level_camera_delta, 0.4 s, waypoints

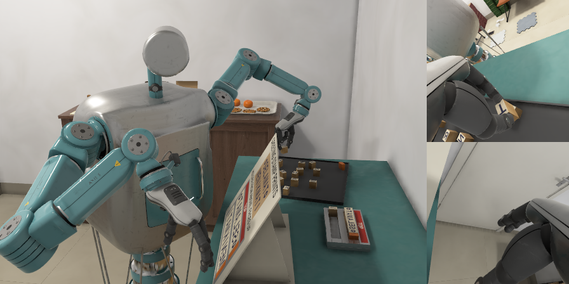R -65 473 732, 0 100 0, 71 0 -71, 96, tips 15 -12 123, 21 106 124, 4 106 125. L 261 566 1590, 1 100 1, 91 -1 41, 8, tips 15 -32 124, 15 -65 125, 7 -45 63. Base. Camera 650, -1 32 95, 100 3 0

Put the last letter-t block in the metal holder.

R500500500 L525501355500523500492t501487496i502514496m500500501
